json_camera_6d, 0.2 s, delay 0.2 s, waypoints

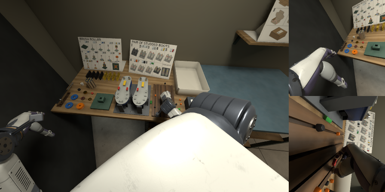R 197 24 784, 61 12 78, -51 -69 50, 22, tips 15 21 124, 15 72 126, 6 43 74, -10 40 66, -21 39 60. L -437 126 426, -5 41 91, 69 67 -27, 96, tips 15 12 123, 21 -106 124, 4 -106 125, -13 -107 122, -28 -104 102. Base. Head -40 54. Camera 673, 0 -58 -81
{"right": {"position": [0.197, 0.024, 0.784], "rotation": [-0.603, 0.710, 0.364, -0.514, -0.694, 0.504], "gripper": 0.022, "thumb": [0.015, 0.021, 0.124], "index": [0.015, 0.072, 0.126], "middle": [0.006, 0.043, 0.074], "ring": [-0.010, 0.040, 0.066], "little": [-0.021, 0.039, 0.060]}, "left": {"position": [-0.437, 0.126, 0.426], "rotation": [0.723, -0.616, 0.311, 0.689, 0.674, -0.267], "gripper": 0.096, "thumb": [0.015, 0.012, 0.123], "index": [0.021, -0.106, 0.124], "middle": [0.004, -0.106, 0.125], "ring": [-0.013, -0.107, 0.122], "little": [-0.028, -0.104, 0.102]}, "base": [0.000, 0.000, 0.000], "head": [-0.689, 0.948]}

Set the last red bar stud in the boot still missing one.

{"right": {"position": [0.197, 0.025, 0.784], "rotation": [-0.607, 0.708, 0.361, -0.514, -0.696, 0.501], "gripper": 0.014, "thumb": [0.015, 0.026, 0.124], "index": [0.015, 0.066, 0.126], "middle": [0.007, 0.044, 0.073], "ring": [-0.010, 0.041, 0.065], "little": [-0.021, 0.039, 0.060]}, "left": {"position": [-0.437, 0.126, 0.426], "rotation": [0.724, -0.615, 0.313, 0.689, 0.670, -0.276], "gripper": 0.096, "thumb": [0.015, 0.012, 0.123], "index": [0.021, -0.106, 0.124], "middle": [0.004, -0.106, 0.125], "ring": [-0.013, -0.107, 0.122], "little": [-0.028, -0.104, 0.102]}, "base": [0.000, 0.000, 0.000], "head": [-0.677, 0.948]}
